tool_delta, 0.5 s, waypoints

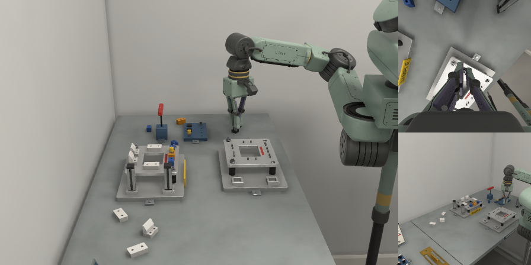R 117 551 1339, -1 100 1, 86 0 52, 4. Base. Camera 669, 0 40 92, 100 1 0

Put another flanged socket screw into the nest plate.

R353501502500499500498 B500500500
